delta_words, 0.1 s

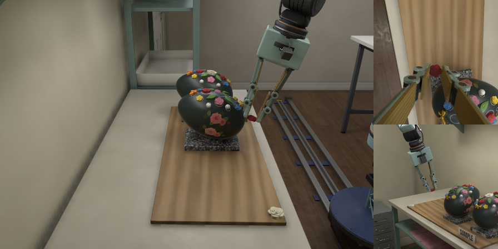R 200 389 912, -29 96 4, -92 -29 25, 27. Base. Camera 1446, 0 43 90, 100 1 0

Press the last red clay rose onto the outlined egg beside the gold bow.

R left 3 up 21 away 48 tipaway 3 ccw 1 tipleft 4 close 6
